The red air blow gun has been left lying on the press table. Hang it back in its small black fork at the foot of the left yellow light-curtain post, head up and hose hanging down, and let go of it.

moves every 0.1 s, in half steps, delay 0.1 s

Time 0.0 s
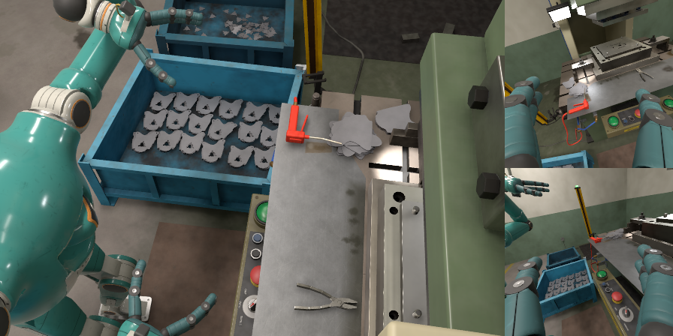C559 R465730325541507591590512458126t500425646i512574647m488574647e396778245 L464690436592529475466528410126t500575645i512426647m488426647e419727502

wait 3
L503502497499500502500
L506504496496502505500
L508504496495502507500e510498495
L510504495495502509500
L513506492493502508500
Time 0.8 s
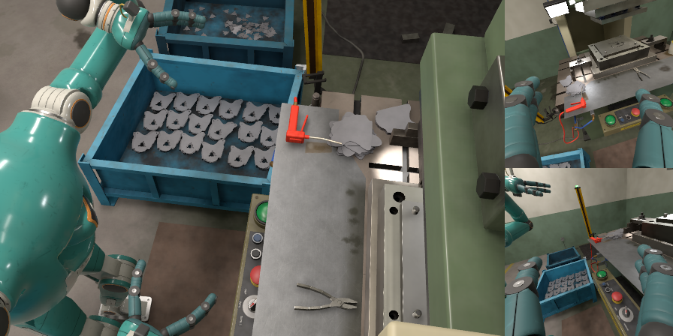C559 R465730325541507591590512458126t500425646i512574647m488574647e396778245 L465690435591532473464525410126t500575645i512426647m488426647e420726502

L516508491492504510500e510500495
L516508491494504513500e517500495
L518508489491504514500e518496491
L519510488490502516500e517498495
L522514486490504518500e517500493
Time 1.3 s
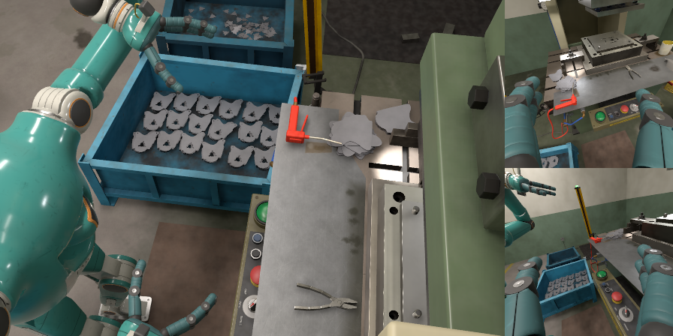C559 R465730325541508591590512458126t500425646i512574647m488574647e396778245 L469693432586540467459513410126t500575645i512426647m488426647e423726501

L524514485490504518500e515496493
L525516483489502519500e518494491
L526514481488502521500e523492489
L528514480488502523500e522494491
L528522480490500524500e523494489
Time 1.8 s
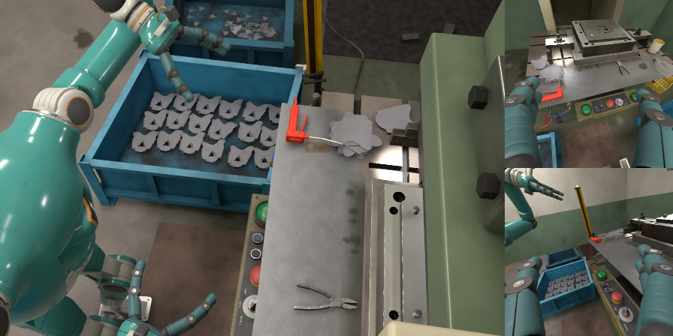C559 R465730325541508591590512458126t500425646i512574647m488574647e396778245 L476697427576552460456496410126t500575645i512426647m488426647e428724499

L528520480490500524500e523494489
L531522479489500526500e524492487
L531524477488498528500e520492490
L531524479490496528500e521488488
L532526480490494528500e522486486
